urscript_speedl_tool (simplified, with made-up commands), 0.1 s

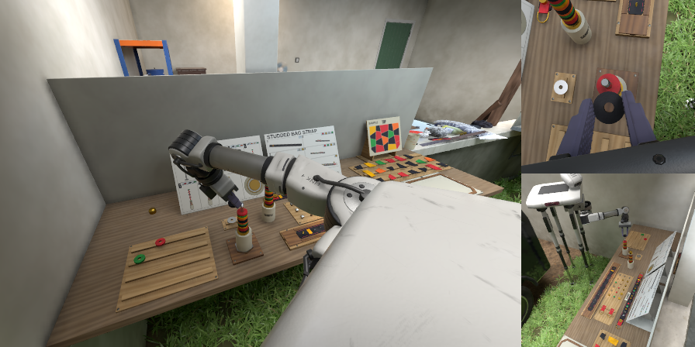R -82 379 493, 36 88 30, 65 0 -76, 31. Base. Head -51 30. Camera 1392, 0 50 87, 100 0 0

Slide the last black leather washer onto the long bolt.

speedl(in_tool([0.078, 0.002, 0.051, 0.00, 0.00, 0.00]), a=5)
rq_move(195)
set_base([0.000, 0.000, 0.00])
set_head([0.00, 0.00])
